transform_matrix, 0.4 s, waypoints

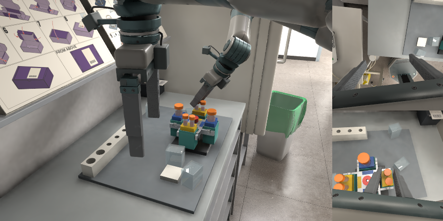R 562 -303 1059, 48 -27 -84, -49 -87 0, 34. L 635 204 1231, 0 0 -100, 0 -100 0, 128. Base. Camera 523 620 1484, 15 -88 -45, -99 -16 -2
right matrix: 0.732 -0.486 0.477 0.562 -0.406 -0.874 -0.269 -0.303 0.547 0.003 -0.837 1.059; gripper: 0.034
left matrix: 1.000 0.000 -0.002 0.635 0.000 -1.000 0.000 0.204 -0.002 0.000 -1.000 1.231; gripper: 0.128
base: 0.000 0.000 0.000

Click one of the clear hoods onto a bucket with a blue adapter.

right matrix: 0.732 -0.487 0.477 0.585 -0.406 -0.874 -0.269 -0.320 0.548 0.003 -0.836 1.089
left matrix: 1.000 0.000 -0.001 0.635 0.000 -1.000 0.000 0.205 -0.001 0.000 -1.000 1.231
